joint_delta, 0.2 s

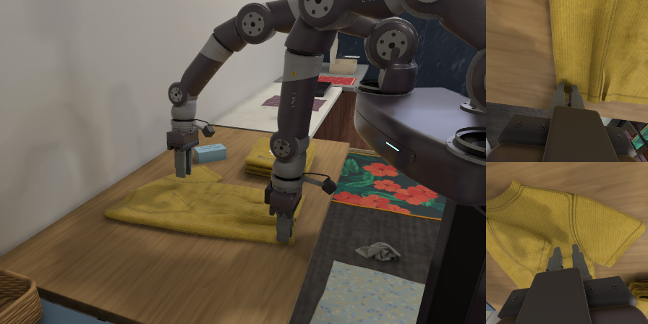R joints 20 64 25 50 11 41 -3, 549 -339 51, 5 11 -99, -43 -89 -12, 22. L joints -45 46 40 87 6 6 13, 306 -57 17, 0 -2 -100, -43 -90 2, 13. Torso joints 794. Base. Camera 457 640 504, -7 -91 -40, -100 8 0

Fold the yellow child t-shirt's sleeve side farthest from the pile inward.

R500501499499500501500500 L505500506495517499478501 B500500500
